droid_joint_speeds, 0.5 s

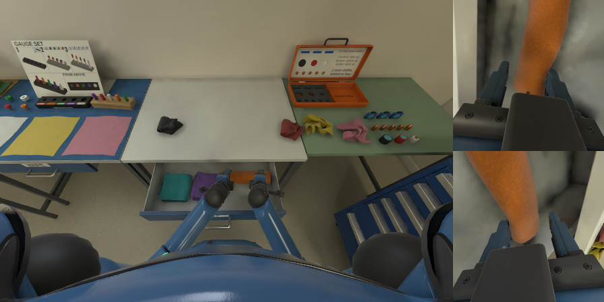R joints -24 -17 113 -34 -62 -53, 459 -170 730, 69 -24 -69, 71 0 71, 60. L joints -37 -11 108 -16 -52 -54, 460 -10 730, 68 -24 -69, -71 0 -70, 58. Torso joints 585. Base. Head 0 56. Camera 101 0 1499, 56 0 -83, 0 -100 0

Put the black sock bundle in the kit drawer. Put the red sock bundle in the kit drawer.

[-0.05, -0.06, 0.18, 0.05, -0.18, -0.06, 0.36, -0.05, -0.06, 0.19, 0.02, -0.18, 0.00, 0.35, 0.000, 0.000, 0.000, 0.000, 0.00, 0.00]
